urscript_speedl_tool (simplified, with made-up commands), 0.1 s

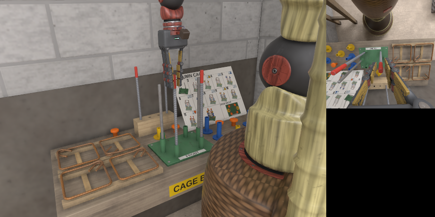R 30 192 794, 0 100 0, -88 0 -47, 27. Base. Camera 518, -2 35 94, 100 5 0

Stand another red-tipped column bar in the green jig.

speedl(in_tool([-0.013, 0.001, -0.184, 0.00, 0.00, 0.00]), a=5)
rq_move(203)
set_base([0.000, 0.000, 0.00])
